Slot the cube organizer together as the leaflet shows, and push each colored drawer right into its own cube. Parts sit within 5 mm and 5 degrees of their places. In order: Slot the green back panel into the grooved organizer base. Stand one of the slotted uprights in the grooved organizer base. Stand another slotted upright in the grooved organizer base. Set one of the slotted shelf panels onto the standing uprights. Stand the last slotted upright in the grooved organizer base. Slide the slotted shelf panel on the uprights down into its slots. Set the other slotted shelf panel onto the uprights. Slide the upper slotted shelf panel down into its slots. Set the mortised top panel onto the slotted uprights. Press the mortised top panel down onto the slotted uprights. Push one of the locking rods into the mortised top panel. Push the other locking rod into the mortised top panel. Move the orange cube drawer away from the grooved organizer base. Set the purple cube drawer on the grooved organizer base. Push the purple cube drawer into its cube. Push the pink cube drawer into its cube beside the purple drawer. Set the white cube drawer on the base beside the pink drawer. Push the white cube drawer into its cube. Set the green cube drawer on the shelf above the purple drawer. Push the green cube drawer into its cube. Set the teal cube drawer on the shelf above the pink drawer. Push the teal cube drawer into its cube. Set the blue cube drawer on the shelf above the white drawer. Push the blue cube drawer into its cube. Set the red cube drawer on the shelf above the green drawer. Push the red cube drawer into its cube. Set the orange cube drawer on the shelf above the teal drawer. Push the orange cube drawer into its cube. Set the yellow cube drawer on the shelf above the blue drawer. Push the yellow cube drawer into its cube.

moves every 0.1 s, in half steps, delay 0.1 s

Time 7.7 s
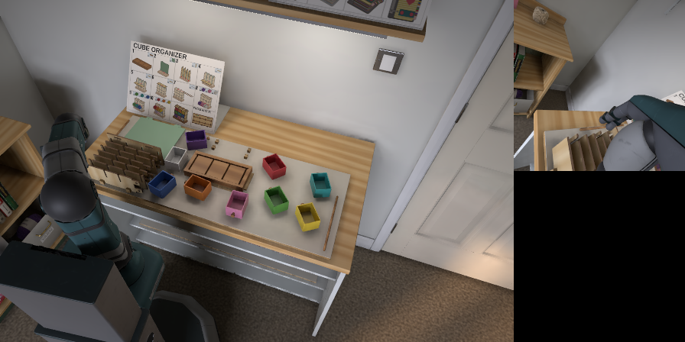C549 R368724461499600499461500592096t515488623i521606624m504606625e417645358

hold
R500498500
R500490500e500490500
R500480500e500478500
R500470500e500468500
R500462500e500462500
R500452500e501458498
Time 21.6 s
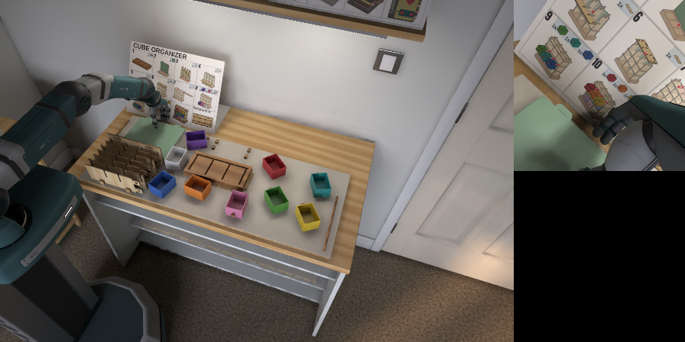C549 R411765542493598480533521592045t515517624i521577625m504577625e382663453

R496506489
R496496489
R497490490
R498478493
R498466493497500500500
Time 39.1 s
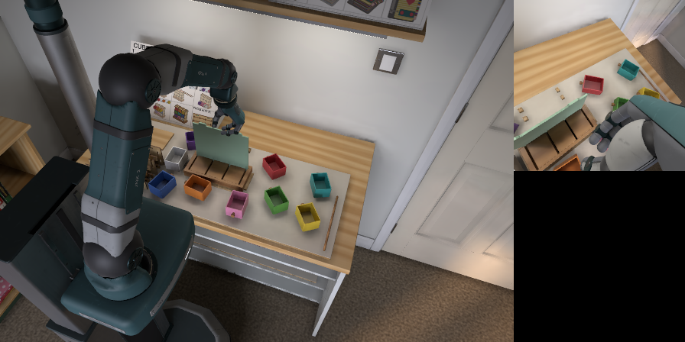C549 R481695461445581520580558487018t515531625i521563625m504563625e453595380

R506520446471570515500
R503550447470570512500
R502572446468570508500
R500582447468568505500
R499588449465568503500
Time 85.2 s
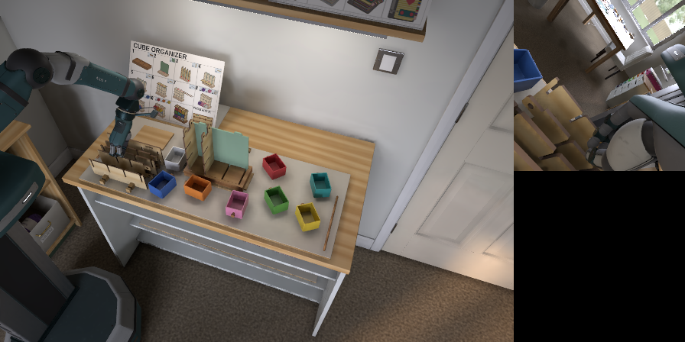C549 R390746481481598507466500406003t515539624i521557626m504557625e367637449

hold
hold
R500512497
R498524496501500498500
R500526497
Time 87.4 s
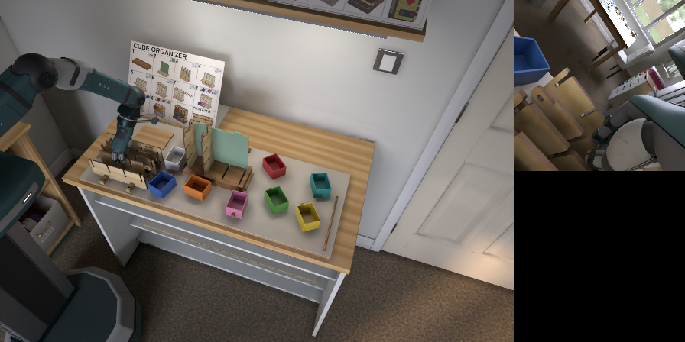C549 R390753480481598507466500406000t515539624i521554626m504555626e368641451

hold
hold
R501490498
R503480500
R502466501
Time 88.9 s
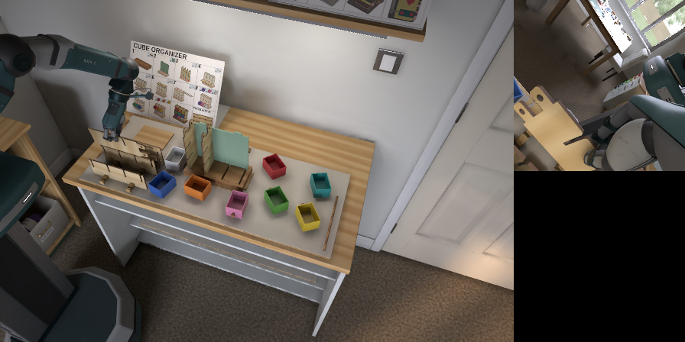C549 R390725480481598507467500406000t515539624i521554626m505554626e364624444

R500500500
hold
B506500500
B519500500
B532500500
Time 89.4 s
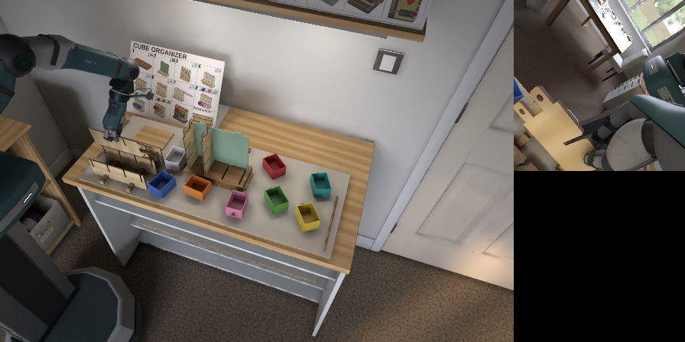C549 R391725480481598507467500406000t515539624i521554626m505554626e364624443

B536500499
B529500499
Rt502512496 B514500500
hold
hold
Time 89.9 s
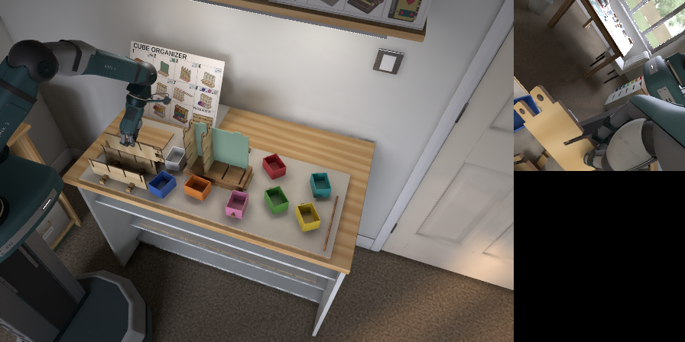C549 R404726475481598507467500406000t516539624i521554626m505554626e377624439

hold
hold
hold
hold
R528498481528496494500
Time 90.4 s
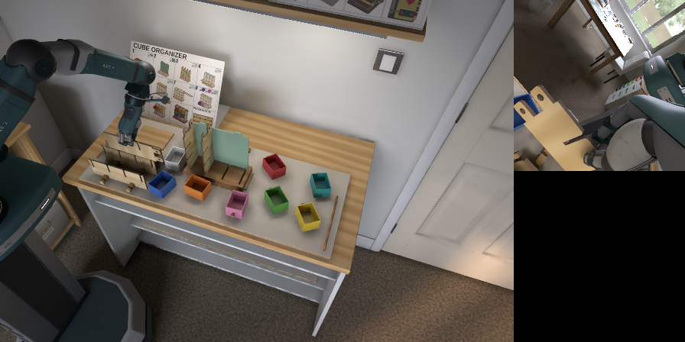C549 R403726475481598507467500406000t516539624i521554626m505554626e377624439

R558496459553488483500
R571490444562484475500
R567490446557482469500
R566494455554480463500
R566494458548478458500
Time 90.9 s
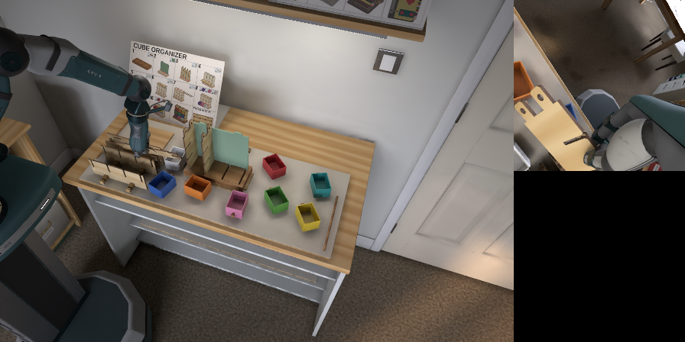C549 R421724465498585552487551415000t516539624i521554626m505554626e375604417

R566494455542478452500
R567496453538478448500
R568496454531478443500
R572496452525478438500
R574496451519480434500
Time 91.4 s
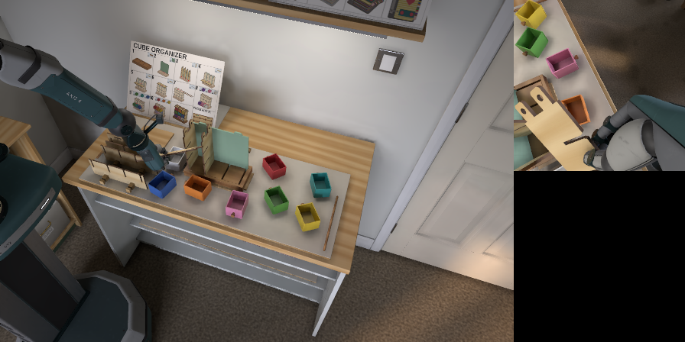C549 R439722455519561577534570437000t516539624i521554626m505554626e375598405

R572498452513482431500
R573500458508484431500
R573502468503488431500
R571514490502488436500
R571526517500488442500
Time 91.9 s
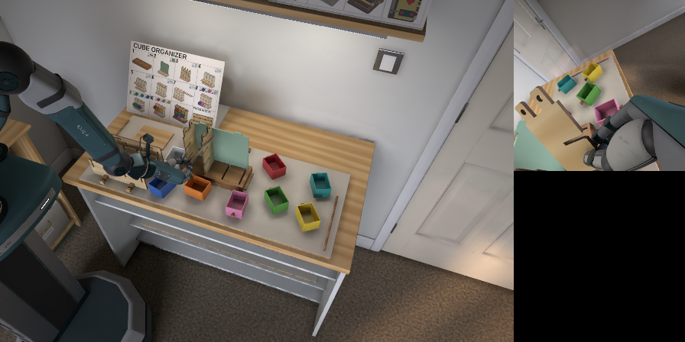C549 R458722447537539584577538448000t516539624i521554626m505554626e390609405

R570540544501488450500
R569548561503488454500
R569552571502488456500
R564548567502490458500
R540532543502494474500
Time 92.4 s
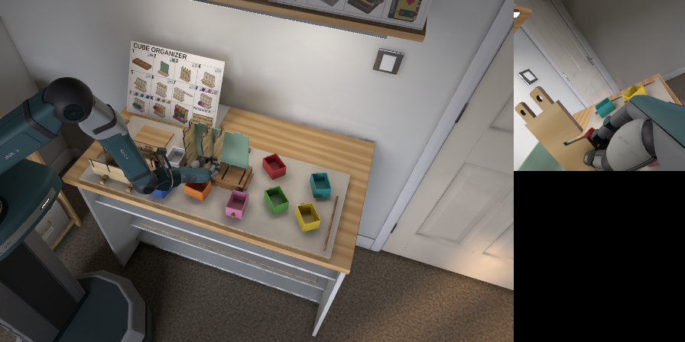C549 R477732462541523588590503457000t516539624i521554626m505554626e406638416

R513514515
hold
hold
R503500500
hold
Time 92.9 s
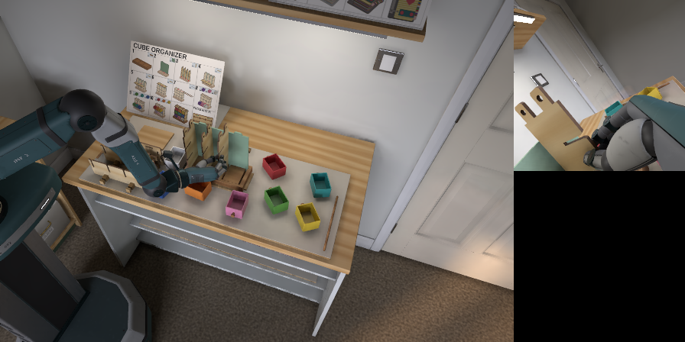C549 R479734464541521589591499458000t516539624i521554626m505554626e407642417

hold
R503500500
R503500500
hold
hold
B503500500
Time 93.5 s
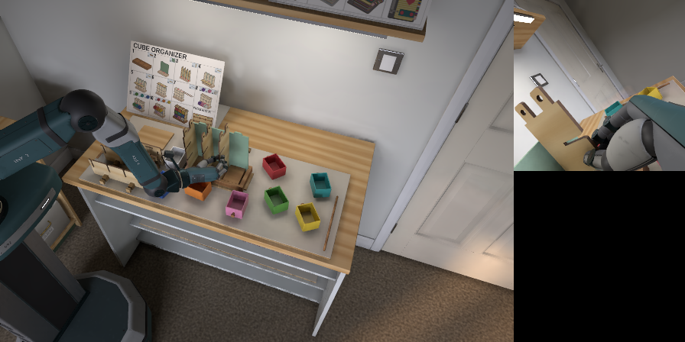C549 R479734464541520589591499458000t516539624i521554626m505554626e408642417

B508500500
B511500500
B508500500
hold
hold
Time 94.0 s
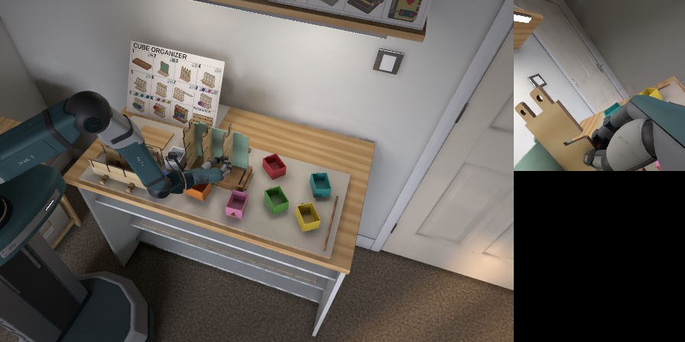C549 R483734463541521589591500458000t516539624i521554626m505554626e411642416

R497498500
hold
hold
hold
R489506511504498495500
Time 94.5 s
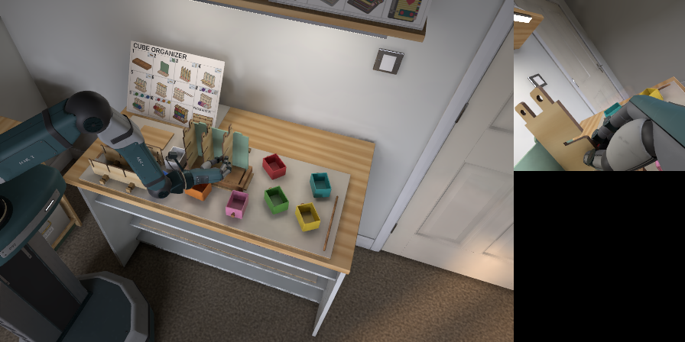C549 R482734463541521589591499458000t516539624i521554626m505554626e411642416

R481512521508496493500
R485510516
hold
hold
R500500500500500500500
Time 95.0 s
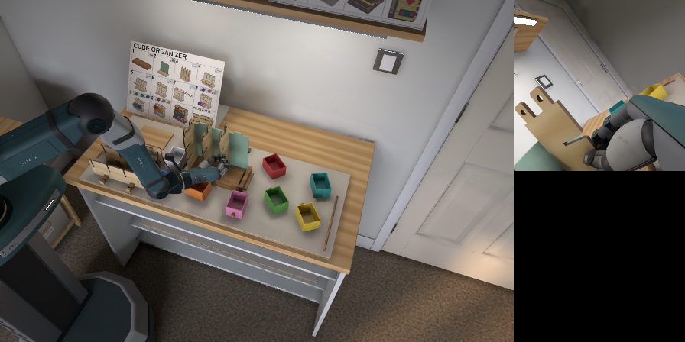C549 R479735466540516590592498460000t516539624i521554626m505554626e411645418

hold
R500502503
R502504504
R501506506
R501508506500500500500
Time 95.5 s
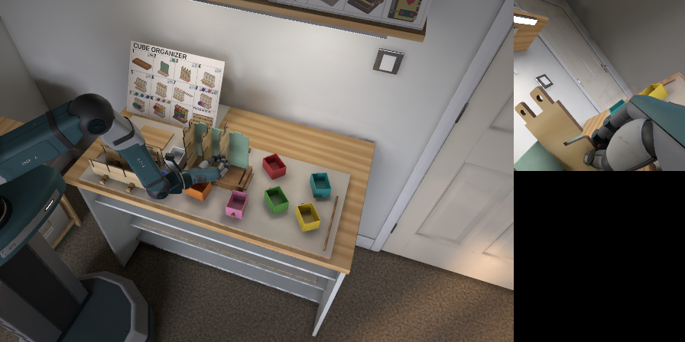C549 R480736467540516590592498460000t516539624i521554626m505554626e411646418

R500508503
R500510500
R501510498
R501510498
R500510500
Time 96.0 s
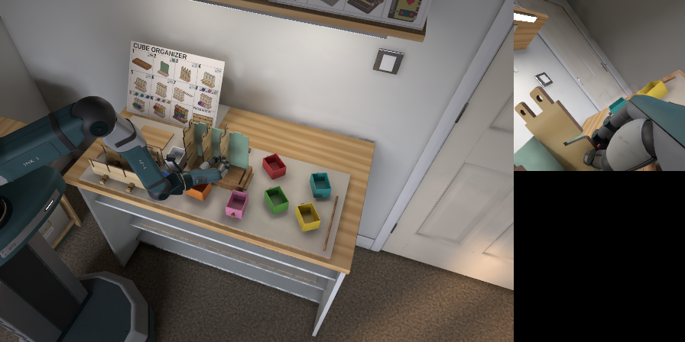C549 R480738467539516590592498460000t516539624i521554626m505554626e411649419

R498510499
R498510499
R500510500
R500510500
R500510500
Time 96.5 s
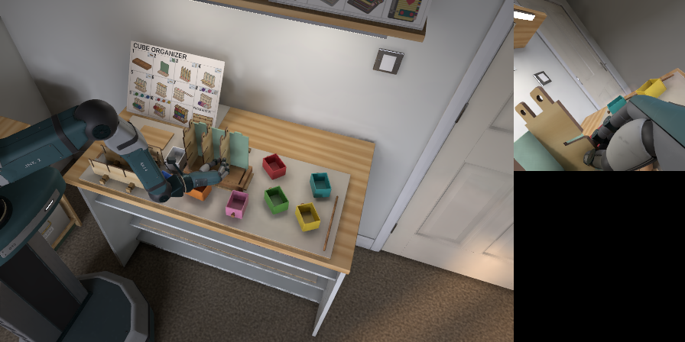C549 R480741467539516590592498460000t516539624i521554626m505554626e412652419

R500510500
R500508500
hold
R498502499
hold
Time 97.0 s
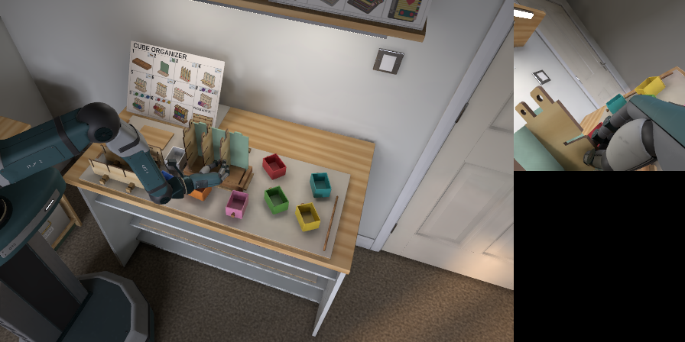C549 R480743467539516590592498460000t516539624i521554626m505554626e412653419

hold
Rt501509497i499493497m500497498
Rt500503499i500498499m500499499
Rt500499500i500501500m500501500
Rt500497500i500503500m500503500
Rt500495500i500505500m500505500
Rt499493500i500508500m500506500
Rt499496500i500505500
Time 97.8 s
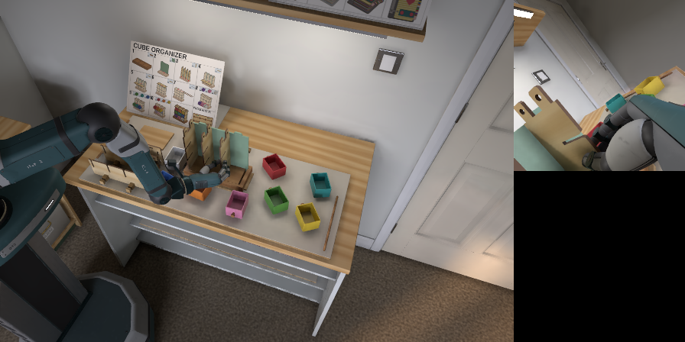C549 R480744467539516590592498460011t516534624i521559626m505559625e412653419

hold
R498498496t500501500
R486498482501502506500
R470496467501504516500
R454494474503502532500
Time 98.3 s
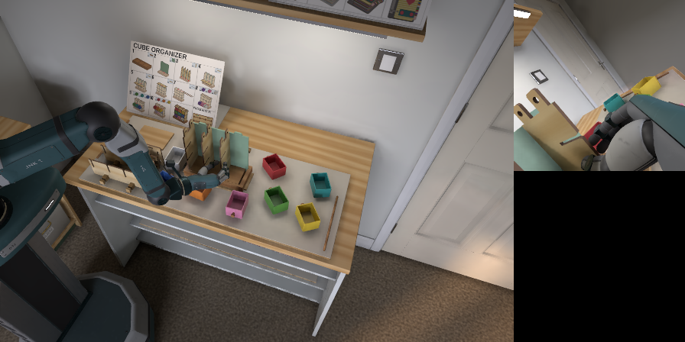C549 R477743464540518590591503459014t515532624i521562626m505562626e412650418

R439490493504502551500
R427488512503502565500
R420486521501506574500
R416486526497510576500
R416486526492512572500
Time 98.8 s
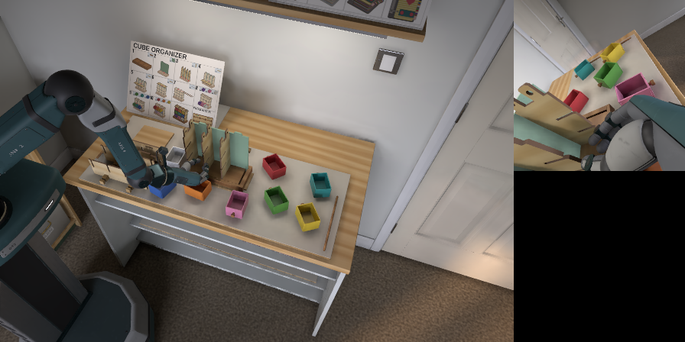C549 R458741466529535589573552455014t515533624i521562626m505562626e400625419

R415486528488516571500
R415486528482518569500
R417490529476520567500
R415494531469522562500
R416500533465524559500
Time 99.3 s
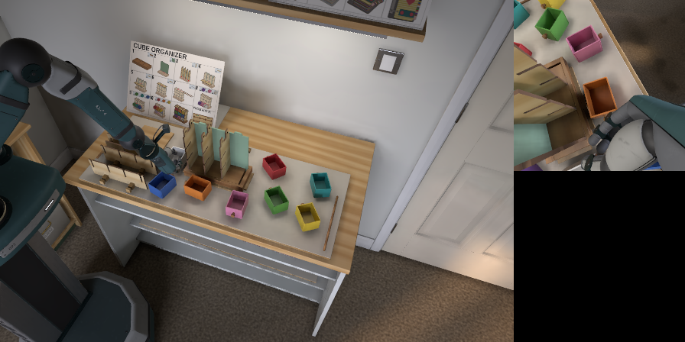C549 R436740472515562577522574436014t515533624i521562626m505562626e385611420

R416506533460524552500
R417508535453524547500
R417510535448524541500
R419510533445522535500
R419512533440520529500
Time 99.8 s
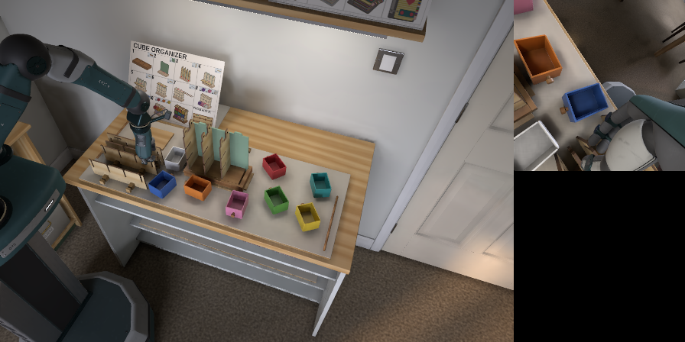C549 R413743479498590543479541411014t515533624i521562626m505562626e380619434

R419514533436518521500
R425514531439516513500
R452508519459508507500
R485504506485502503500
hold
